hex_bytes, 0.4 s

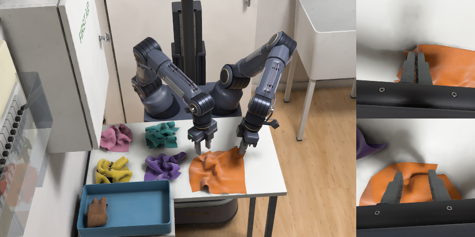R 34 1245 1224, 1 100 -1, 75 0 66, 40. L 182 1247 1212, -25 97 -1, 3 -1 -100, 2. Base. Camera 2169, -3 66 75, 100 5 0

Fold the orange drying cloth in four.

80083680E80F81096E9BC800800800800800800FFF800800800
